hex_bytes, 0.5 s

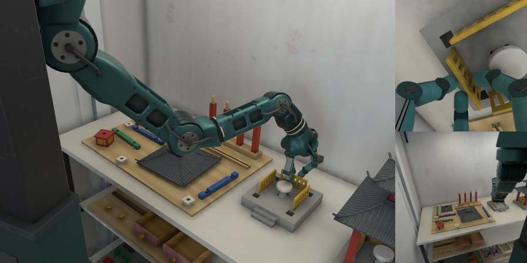R 301 653 907, 8 99 9, -98 6 19, 19, tips 0 -14 152, 22 13 153, -12 7 153. Base. Camera 732, 1 50 87, 100 -2 0

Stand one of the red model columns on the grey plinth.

7E67F6735800800800E0F8008008007D47ED800800800800800800800
